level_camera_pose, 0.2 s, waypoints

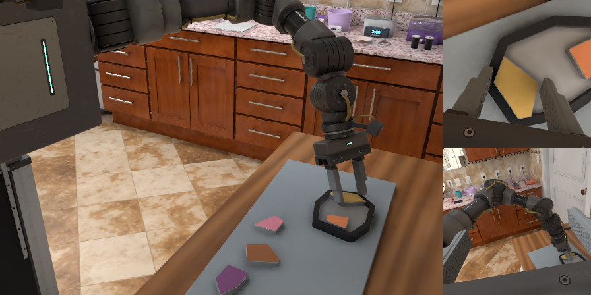R -156 76 673, 70 7 71, 72 -7 -69, 110. L 267 531 820, 20 91 -35, -86 0 -50, 55. Camera 570, 0 46 89, 100 0 0
R461519418570507571572493431110 L567633455520591465414500450055

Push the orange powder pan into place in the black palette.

L567629451520592467415498447064
